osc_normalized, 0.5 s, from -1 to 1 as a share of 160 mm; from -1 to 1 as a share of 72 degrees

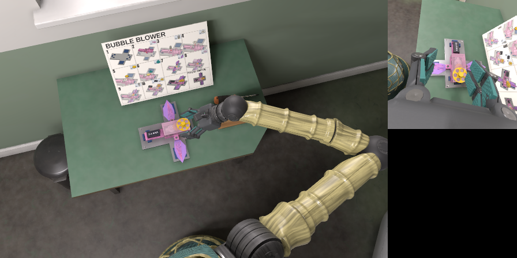R 540 -341 926, 43 54 -72, 78 -62 0, 70. Base. Camera 155 -78 2141, 28 -21 -94, -61 -79 0

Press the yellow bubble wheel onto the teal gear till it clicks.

[-0.115, 0.031, 0.109, 0.000, 0.000, 0.000, -0.25, 0.000, 0.000, 0.000]
